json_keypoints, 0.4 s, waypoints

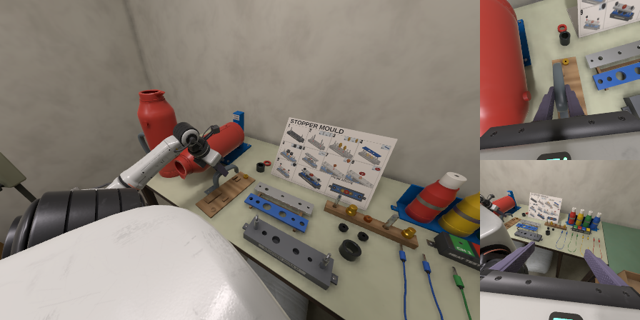R 164 -332 458, 71 46 -53, 52 -85 -4, 128. L 375 551 109, 49 12 -86, 22 -98 -1, 27. Base. Head 54 35. Camera 122 71 546, 48 66 -57, 81 -59 0
{"right": {"points": [79.1, -387.1, 521.9, 125.9, -268.7, 461.2, 203.0, -394.9, 455.1]}, "left": {"points": [315.8, 536.7, 212.9, 379.7, 527.9, 109.1, 369.5, 573.3, 109.4]}, "base": [0.0, 0.0, 0.000], "head": [0.943, 0.612]}

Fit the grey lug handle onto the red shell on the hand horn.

{"right": {"points": [79.4, -387.3, 521.8, 126.2, -268.9, 461.1, 203.2, -395.1, 454.9]}, "left": {"points": [368.3, 599.8, 337.1, 429.0, 607.7, 233.4, 423.3, 627.3, 233.6]}, "base": [-0.1, -0.1, 0.000], "head": [0.941, 0.611]}
